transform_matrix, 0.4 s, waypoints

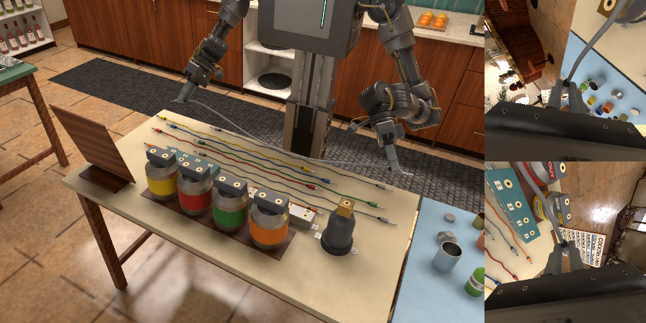R 491 -274 326, 68 -23 -70, 72 7 69, 14. L 502 452 320, 59 53 -61, -72 1 -69, 14. Base. Camera 1341 452 935, -67 -38 -63, -50 87 0
right matrix: 0.111 0.724 0.681 0.491 0.970 0.069 -0.232 -0.274 -0.215 0.686 -0.695 0.326; gripper: 0.014
left matrix: 0.361 -0.725 0.587 0.502 -0.847 0.010 0.532 0.452 -0.391 -0.689 -0.610 0.320; gripper: 0.014
base: 0.000 0.000 0.000

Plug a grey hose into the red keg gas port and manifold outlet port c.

right matrix: 0.111 0.728 0.676 0.495 0.970 0.068 -0.233 -0.273 -0.215 0.682 -0.699 0.324; gripper: 0.000
left matrix: 0.359 -0.728 0.584 0.507 -0.846 0.012 0.534 0.453 -0.396 -0.685 -0.612 0.319; gripper: 0.000
base: -0.020 0.000 -0.001
